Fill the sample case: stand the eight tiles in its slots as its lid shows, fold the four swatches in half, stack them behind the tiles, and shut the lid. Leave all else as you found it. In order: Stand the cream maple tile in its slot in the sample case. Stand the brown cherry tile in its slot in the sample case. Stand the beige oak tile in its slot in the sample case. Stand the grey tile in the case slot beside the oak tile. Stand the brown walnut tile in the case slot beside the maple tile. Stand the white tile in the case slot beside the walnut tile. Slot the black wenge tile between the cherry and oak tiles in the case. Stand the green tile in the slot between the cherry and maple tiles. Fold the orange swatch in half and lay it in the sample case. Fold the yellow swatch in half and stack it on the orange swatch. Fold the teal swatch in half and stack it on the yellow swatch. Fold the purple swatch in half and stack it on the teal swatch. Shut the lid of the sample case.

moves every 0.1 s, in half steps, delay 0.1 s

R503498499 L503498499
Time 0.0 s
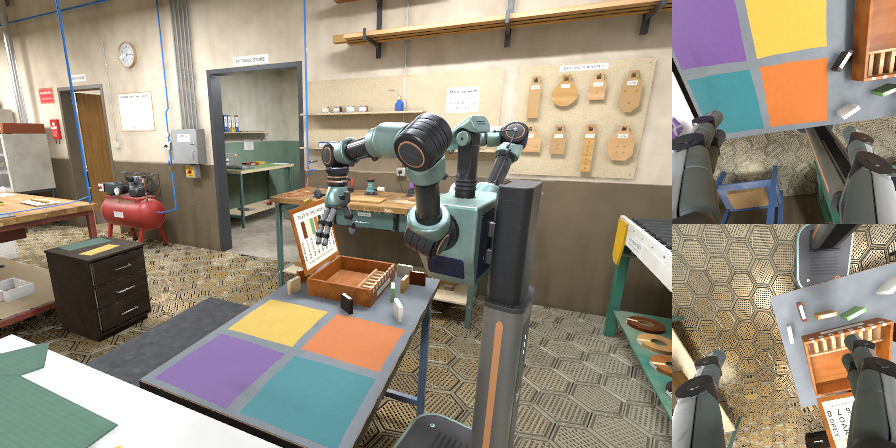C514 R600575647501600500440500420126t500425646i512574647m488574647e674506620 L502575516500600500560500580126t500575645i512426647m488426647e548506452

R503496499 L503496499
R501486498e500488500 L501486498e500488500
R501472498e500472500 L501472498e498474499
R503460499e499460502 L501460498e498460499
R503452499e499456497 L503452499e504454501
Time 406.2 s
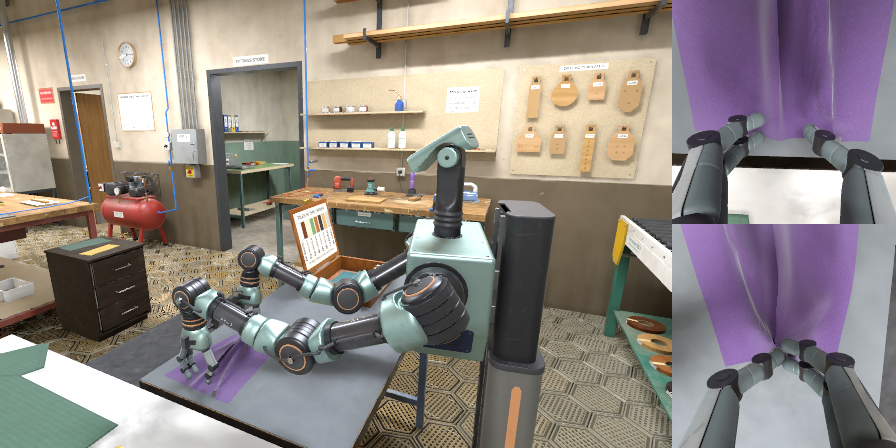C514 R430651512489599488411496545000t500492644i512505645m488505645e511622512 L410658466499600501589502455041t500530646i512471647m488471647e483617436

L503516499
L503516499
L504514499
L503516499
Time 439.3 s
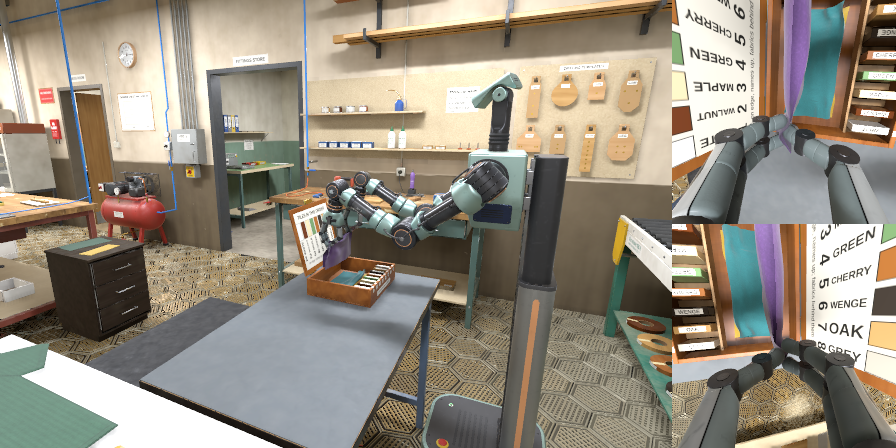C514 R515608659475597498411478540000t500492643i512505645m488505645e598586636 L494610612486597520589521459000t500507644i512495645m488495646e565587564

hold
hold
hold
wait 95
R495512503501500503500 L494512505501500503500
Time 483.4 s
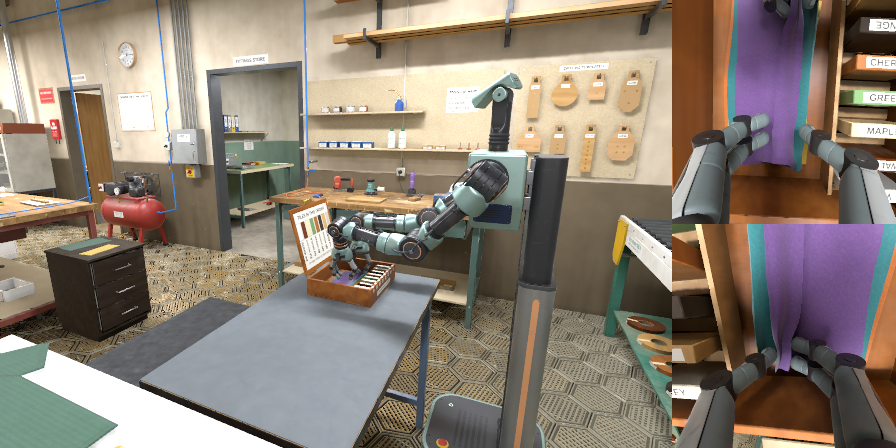C514 R530657653508599489410512542014t500484645i512516647m488514646e601590638 L509647615510596526590502457032t500525645i512476647m488476647e572596558

R505492497
R505492497
R504490499
hold
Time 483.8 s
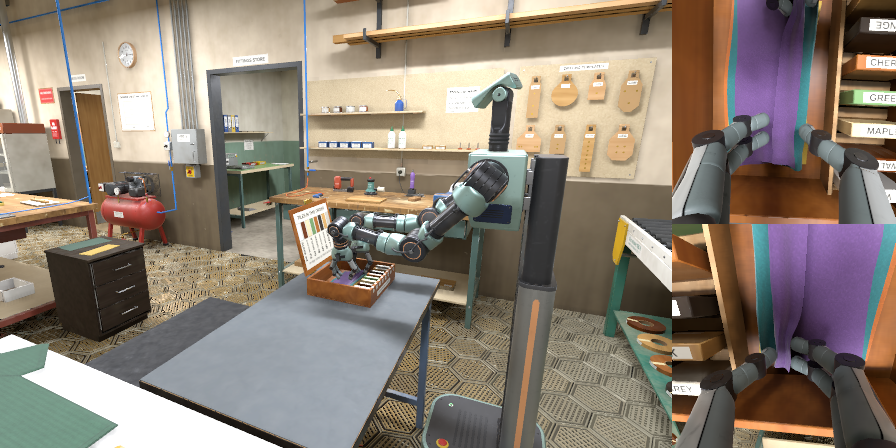C514 R530656653508599489410512542014t500484645i512515647m488514646e602591637 L509647615510596526590502457032t500525645i512476647m488476647e572596558

hold
hold
R503496499
R505494497501500503500
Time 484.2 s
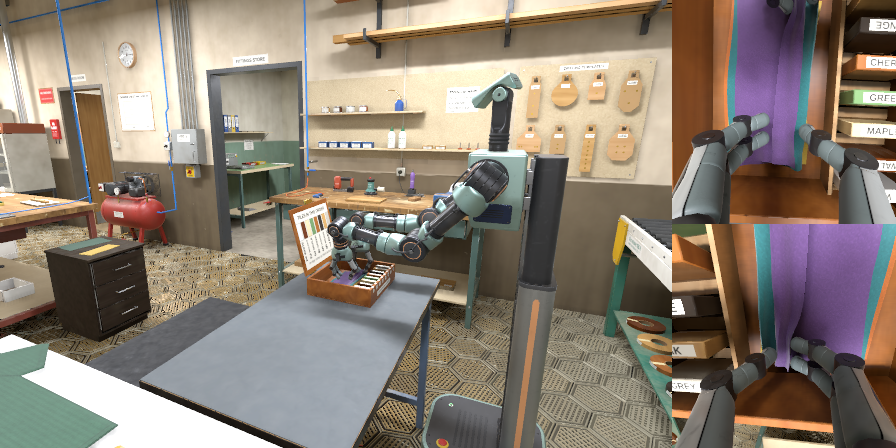C514 R530655653508599489410512542014t500484645i512515647m488514646e602591637 L509647615510596526590502457032t500525645i512476647m488476647e572596558

R507494498
R508494496501500503500t500495500i500505500m500506501
R505494497
R505494497501500503500
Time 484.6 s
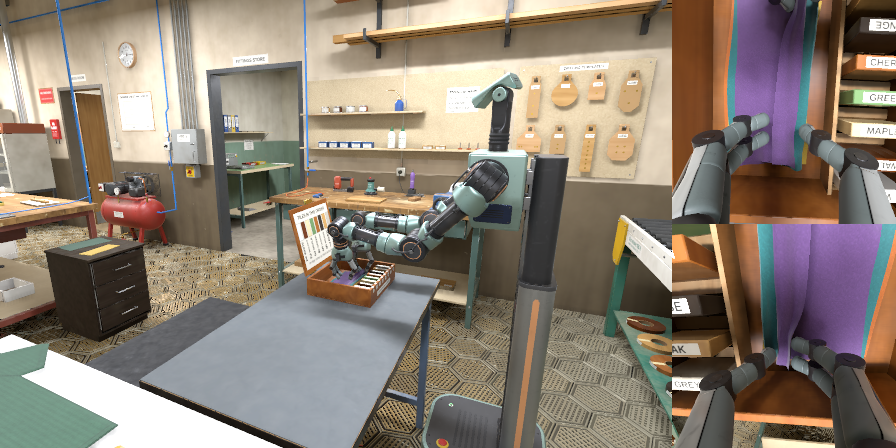C514 R531654653507599490410510542020t500480645i512518647m488518647e604593636 L509647615510596526590502457032t500525645i512476647m488476647e572596558

R505494497m500502500
R505494497501500503500
hold
hold
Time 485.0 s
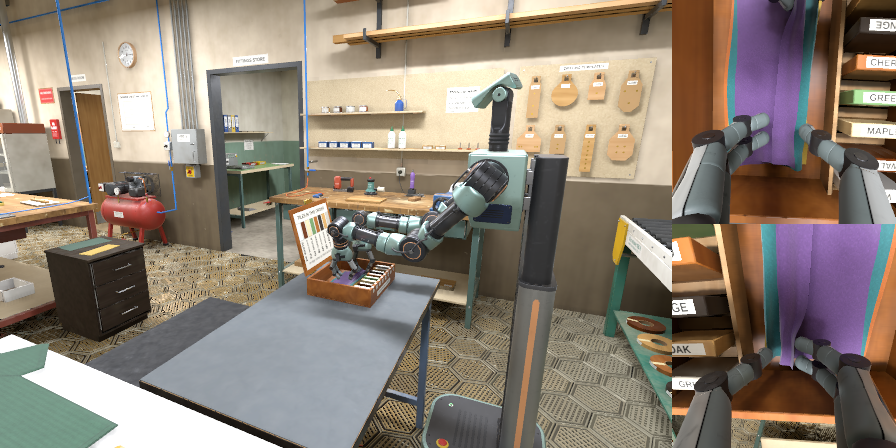C514 R531653652505599491410509542024t500479645i512520647m488520647e605594635 L509647615510596526590502457032t500525645i512476647m488476647e572596558

R503498499
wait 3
R500498500t500504500i500495500m500496500
R499498502t500505500m500495500
R497498503t500505500i500495500m500495500
R497500501501500503500t500505500i500494500m500495500
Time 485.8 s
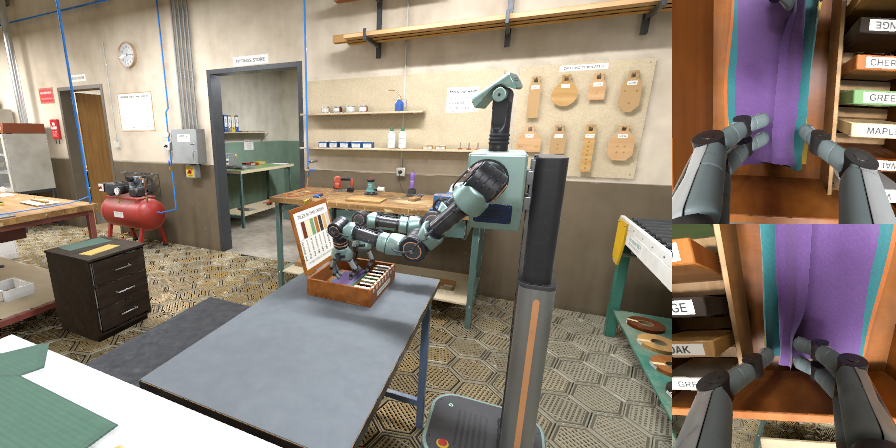C514 R531654653505599491410509542017t500482645i512516647m488517647e604593635 L509647615510596526590502457032t500525645i512476647m488476647e572596558

R497500501503500505500t500505500i500495500m500495500
R500502500503500505500t500505500i500494500m500495500
R500502500503500505500t500505500i500494500m500495500
R500502500t500505500i500494500m500495500
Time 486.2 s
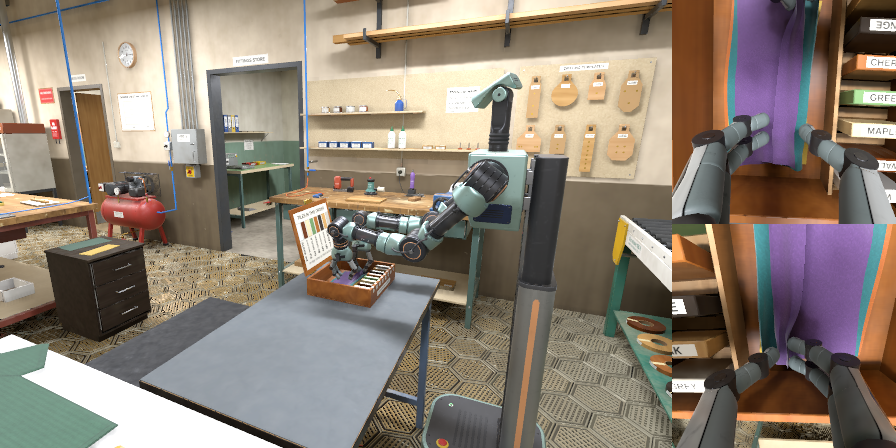C514 R530654653503600492410506543005t500488645i512510647m488511647e605594635 L509647615510596526590502457032t500525645i512476647m488476647e572596558

R500500500501500503500t500505500i500494500m500495500
R500500500t500505500i500494500m500495500
Rt500505500i500494500m500495500
R503498499t500505500i500495499m500494500
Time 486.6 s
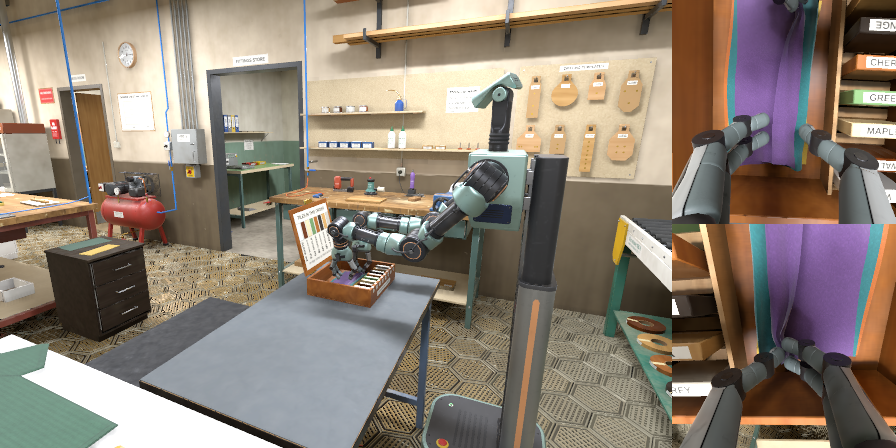C514 R530655653501600493410504543000t500494646i512504647m488506647e605595635 L509647615510596526590502457032t500525645i512476647m488476647e572596558

Rt500502499m500498499
Rt500507497i500493497m500494497
Rt500511494i500490495m500491495
Rt500513494i500489495m500490496
hold
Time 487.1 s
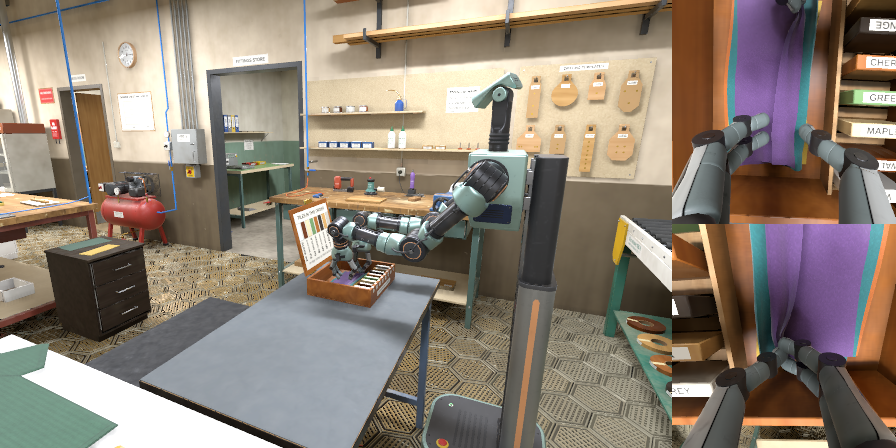C514 R530655653501600493410504543000t500497645i512501647m488502647e606595634 L509647615510596526590502457032t500525645i512476647m488476647e572596558

Rt500511495
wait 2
Rt500509495i500492496m500493496
R503498499499500497500t500501498i500501498m500501498
R503496499497500495500t500490500i500511500m500510500
R502496501495500494500t500486501i500515500m500514501
R502496501497500495500t500487501m500512501
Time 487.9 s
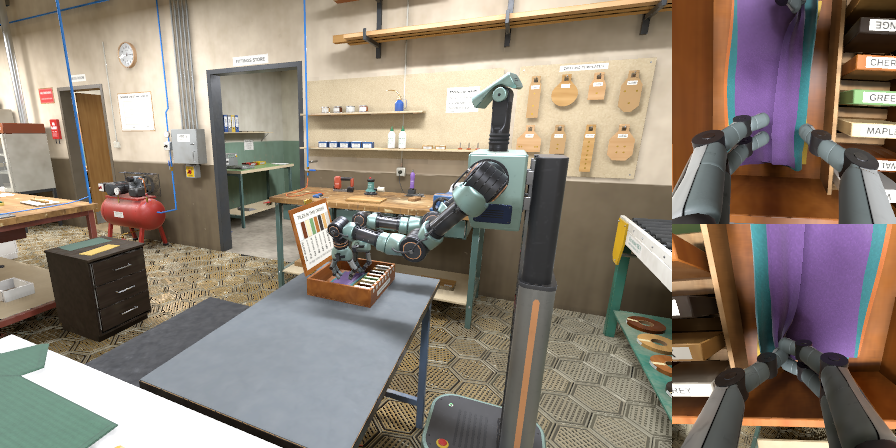C514 R530655653504600492410507542000t500492645i512506646m488507646e604593636 L509647615510596526590502457032t500525645i512476647m488476647e572596558

R503498499498500493500
R501496498498500493500
R503496499495500494500
R503498499495500494500
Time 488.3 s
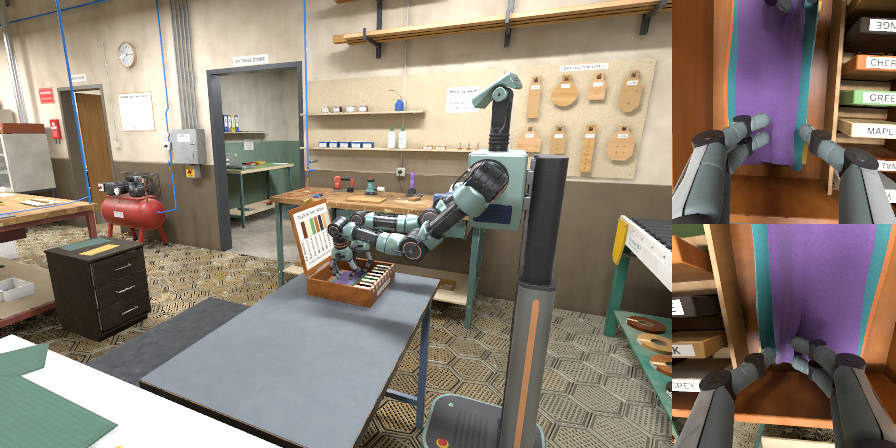C514 R530655653508599490410512542017t500482645i512516647m488516647e601590638 L509647615510596526590502457032t500525645i512476647m488476647e572596558

R503498499497500495500
R502498501499500496500
hold
hold
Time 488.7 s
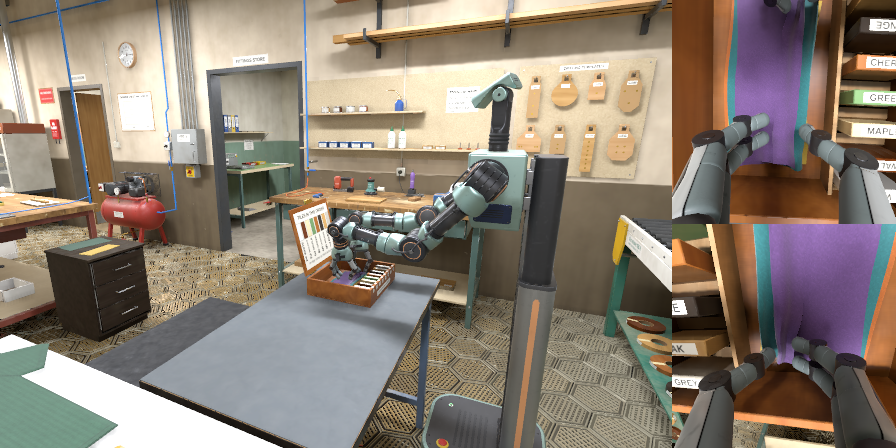C514 R530655653512599488411516542017t500482645i512517647m488516647e599588639 L509647615510596526590502457032t500525645i512476647m488476647e572596558

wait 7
R503496499
L503496499
Re497506501 Le497504503
R503496499e498516499 Le497512503
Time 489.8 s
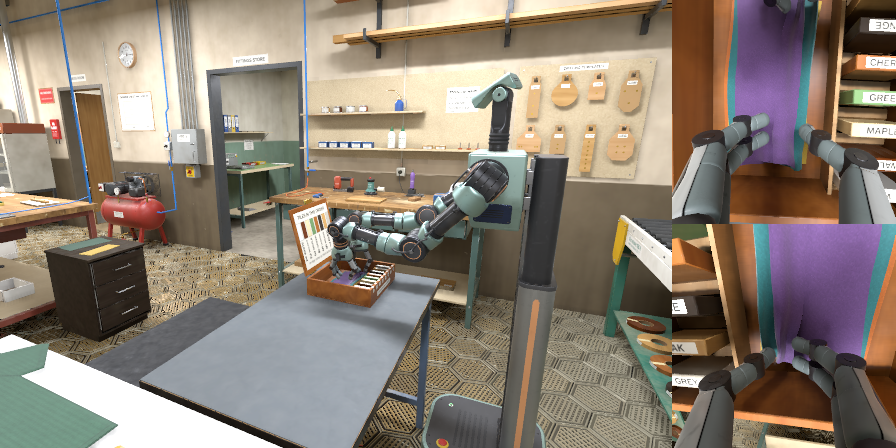C514 R530654653512599488411516542017t500482645i512517647m488517647e600588639 L509647615510596526590502457032t500525645i512476647m488476647e572596559

Re498526499 Le494520505
Re498530499 Le494524506
Re496534499 Le494528506
Re496536499 Le494530506
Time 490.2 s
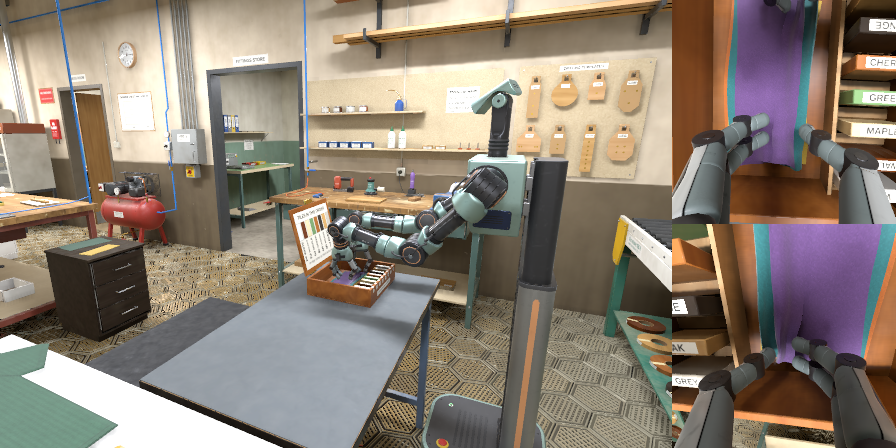C514 R530655653512599488411516542017t500482645i512517647m488517647e600595638 L509647615510596526590502457032t500525645i512476647m488476647e572602559

Re496534501 Le491530508
Re494534500 Le491530508
Re493532502 Le491528508
R503498499e493526502 Le492524506
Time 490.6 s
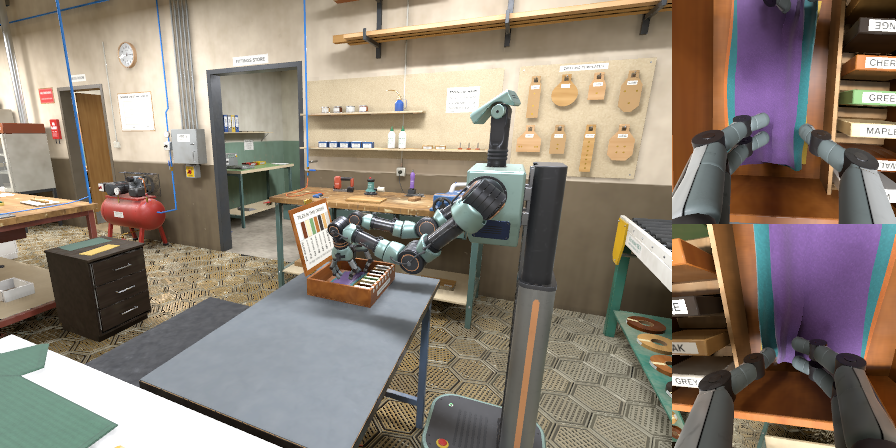C514 R530654653512599488411516542017t500482645i512517647m488517647e599603638 L509647615510596526590502457032t500525645i512476647m488476647e571609561

Re495520503 Le492518506
hold
Re497504503 L503500499e495504503
hold
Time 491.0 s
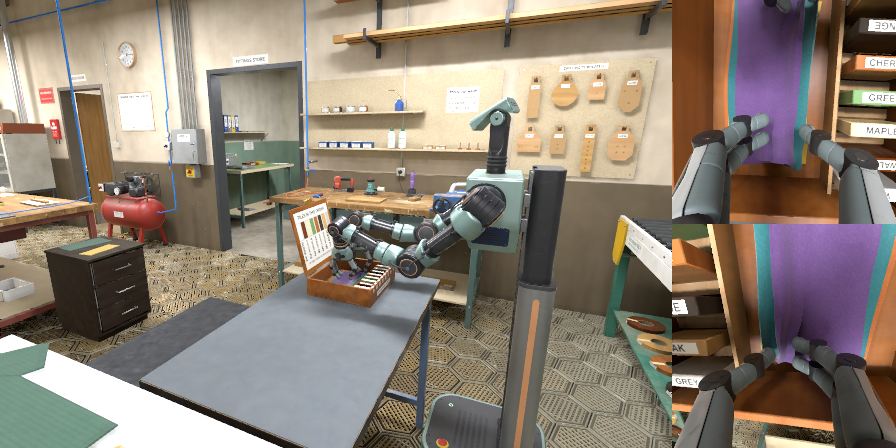C514 R530654653512599488411516542017t500482645i512517647m488517647e599606637 L509647615510596526590502457032t500525645i512476647m488476647e570612561

hold
hold
hold
R500498500499500497500t500496500i500504500m500504500
R499498502497500495500t500494500i500506500m500506500
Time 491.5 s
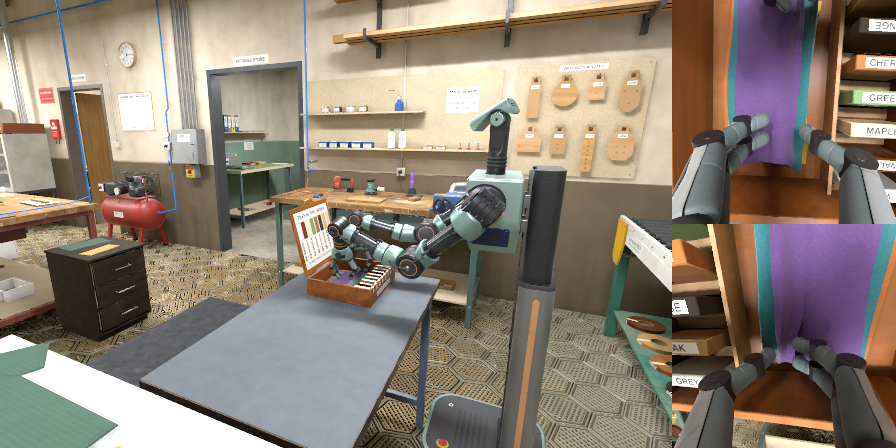C514 R530654653512599488411516542017t500482645i512517647m488517647e599606638 L509647615510596526590502457032t500525645i512476647m488476647e570612561

R499496504496500492500i500506500m500506500
R499498502496500492500
R497496501496500492500
R498496499496500492500
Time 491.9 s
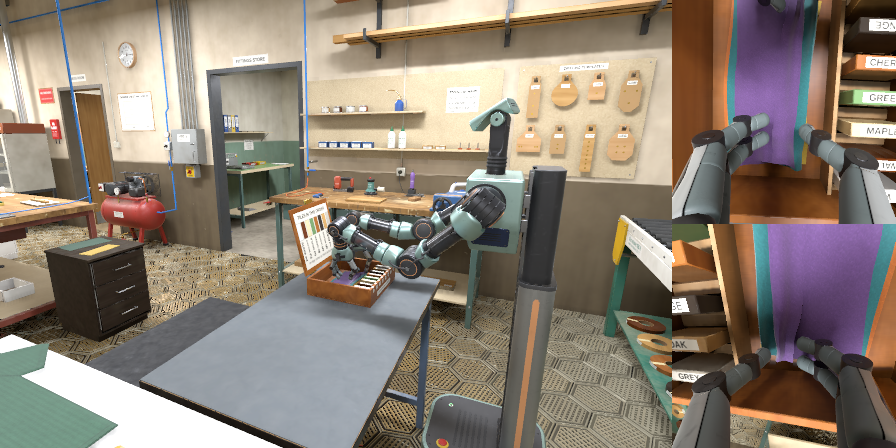C514 R529654654518597485412522541029t500476646i512523647m488523647e595601641 L509647615510596526590502457032t500525645i512476647m488476647e570612561

R499496502496500492500
R499496502496500492500
R499496502496500492500
R499496502498500493500
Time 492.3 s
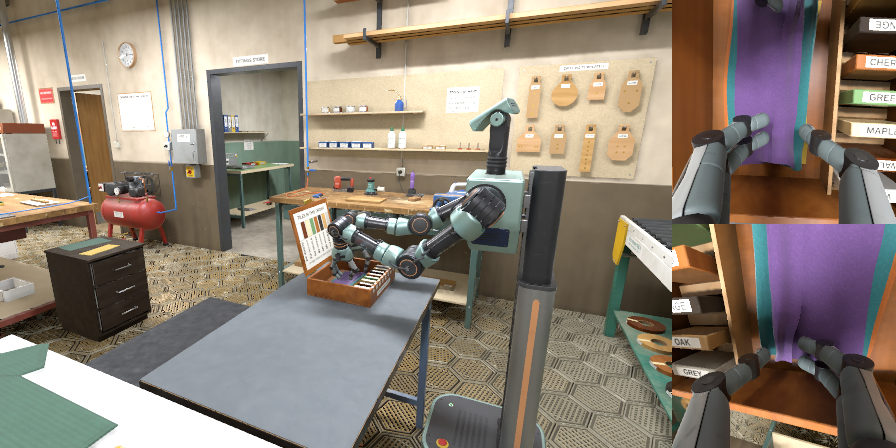C514 R528654654523596483413528541030t500476646i512523647m488523647e592595644 L509647615510596526590502457032t500525645i512476647m488476647e570612561

R502496501499500496500
hold
hold
hold
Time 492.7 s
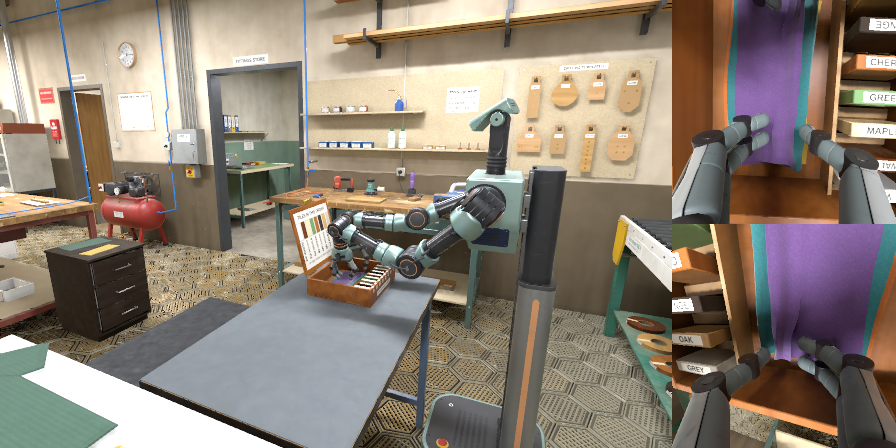C514 R528654654525595482414531541030t500476646i512523647m488523647e590592644 L509647615510596526590502457032t500525645i512476647m488476647e570612561

hold
hold
hold
R505498497
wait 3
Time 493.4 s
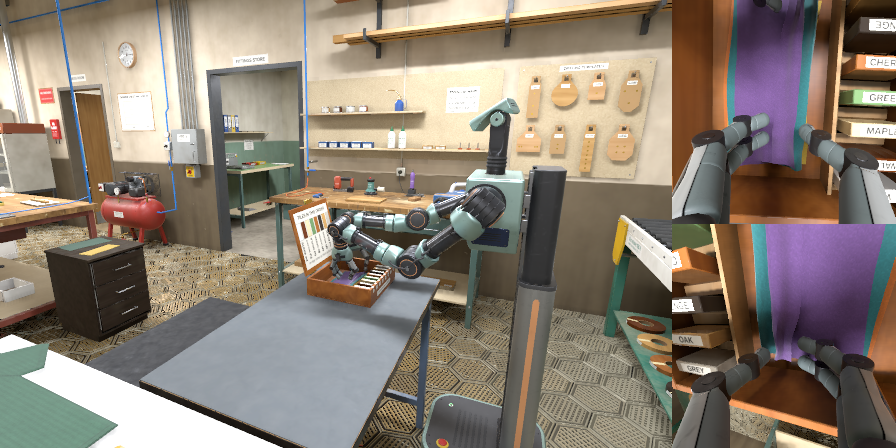C514 R528654654525595482414531541030t500476646i512523647m488523647e591592644 L509647615510596526590502457032t500525645i512476647m488476647e570612561

R505500497t500501500i500498500m500499500
R507504498498500499500t500505499i500496499m500496499
R507506498497500501500t500501500i500498500m500499500
R507504498t500505499i500496499m500496499
R509504497t500501500i500498500m500498500
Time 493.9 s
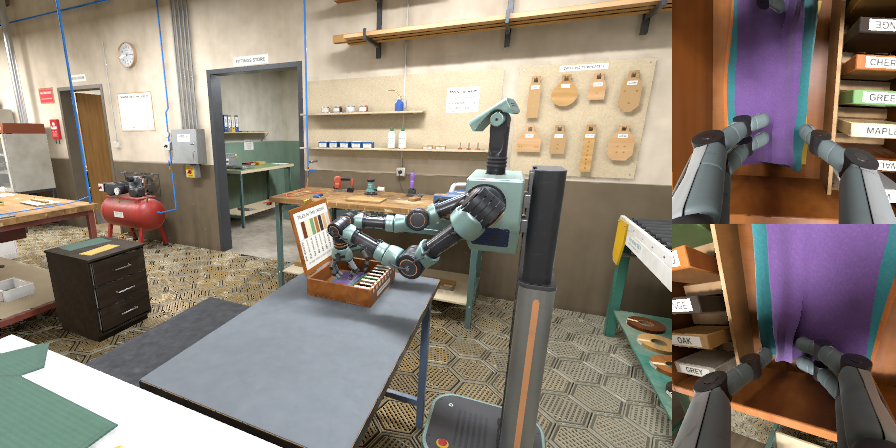C514 R529655654525595481414531540025t500479645i512521647m488521646e591594644 L509647615510596526590502457032t500525645i512476647m488476647e570612561

R508504496t500503499i500497499m500497499
R507502498t500499500i500500501m500499500
R507500498t500499501
R508498496t500499501
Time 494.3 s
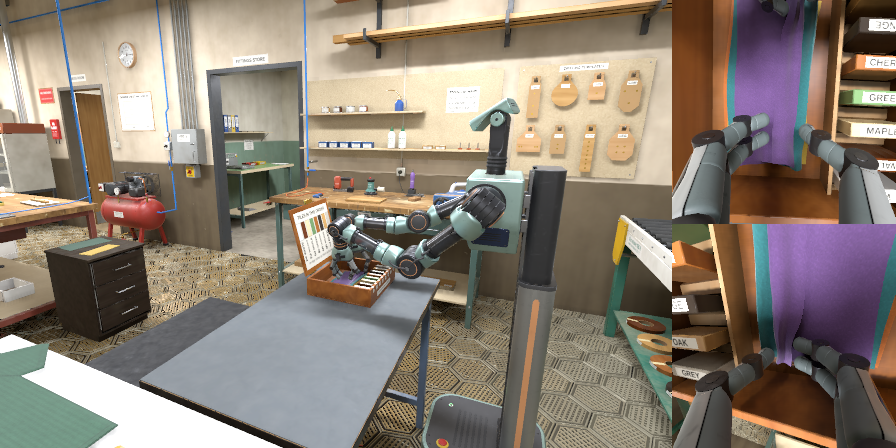C514 R530656654525595481414531540021t500481645i512519647m488519646e592595644 L509647615510596526590502457032t500525645i512476647m488476647e570612561

R508498496498500499500
R508498496i500500499
R509498499
R508496496
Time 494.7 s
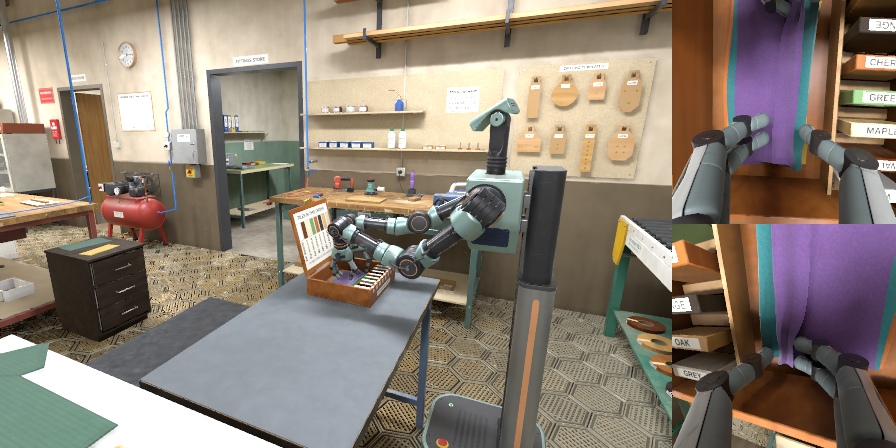C514 R530656653525595480414531540022t500480646i512519647m488519646e593597644 L509647615510596526590502457032t500525645i512476647m488476647e570612561

R508494496501500503500
hold
R507494498501500503500
R505490497
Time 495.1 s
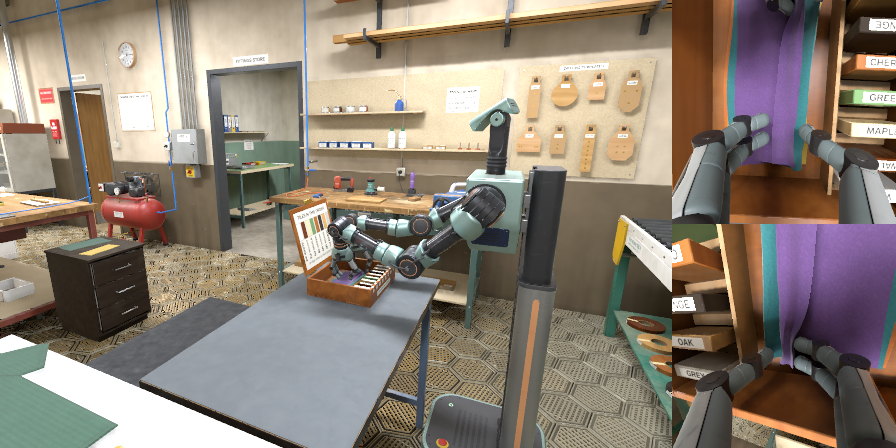C514 R531656653524595481414530540022t500480646i512519646m488519646e594599642 L509647615510596526590502457032t500525645i512476647m488476647e570612561

R505490497501500503500
R505490497501500503500
R505492497501500503500
R505494497
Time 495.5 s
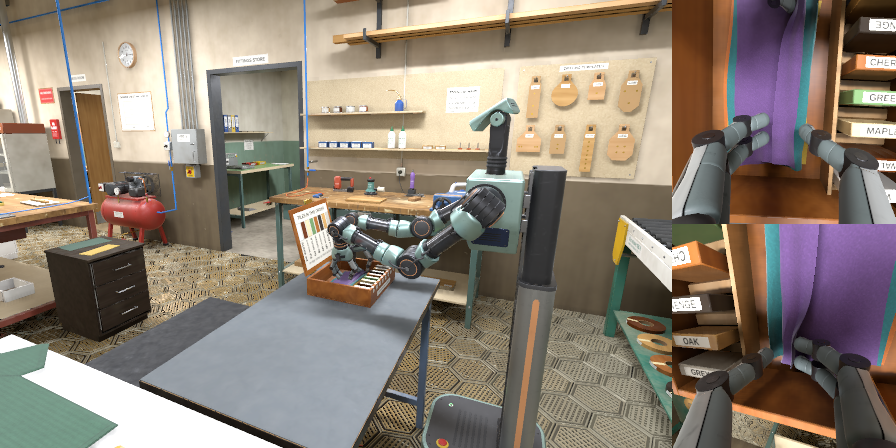C514 R532654653522596481413528541022t500480646i512519646m488519646e596602641 L509647615510596526590502457032t500525645i512476647m488476647e570612561

hold
hold
hold
R502496501500502506500t500502499
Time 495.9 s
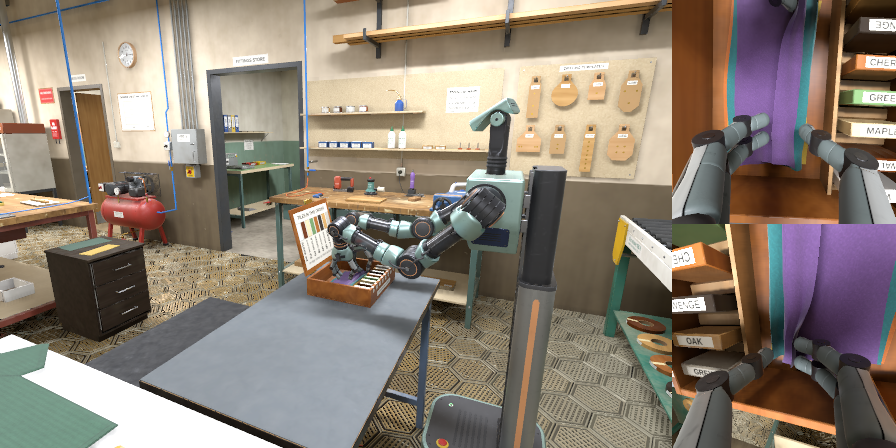C514 R532654653522596482413528541022t500480646i512519646m488519646e596602641 L509647615510596526590502457032t500525645i512476647m488476647e570612561

R502492501501502511500t500505498i500497499m500497499
R504492499500502513500t500504500i500496500m500496500
R504492499501500511500
R504492499499500510500t500498501i500501501m500502501
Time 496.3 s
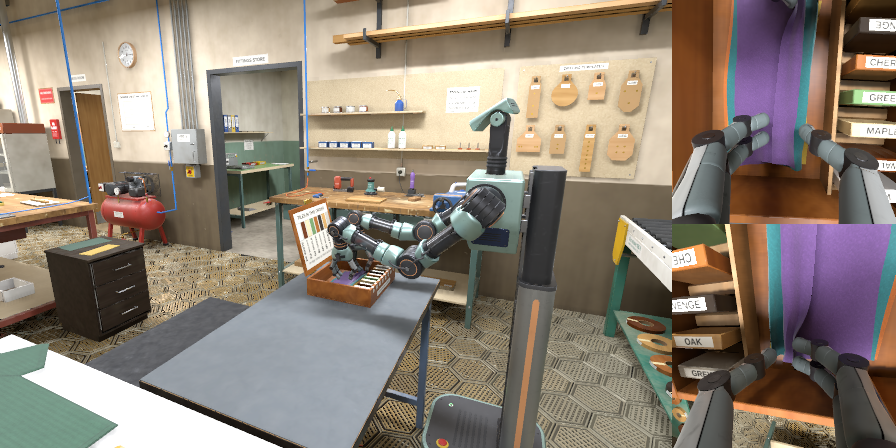C514 R532653653514597482411521542015t500484645i512516646m488516646e599607640 L509647615510596526590502457032t500525645i512476647m488476647e570612561

R503492499499500510500t500503499i500498500m500498500
R504492499501502511500t500501500m500499500
R504492499501502511500t500504499m500497499
R505492497499500510500t500506498i500495499m500495499
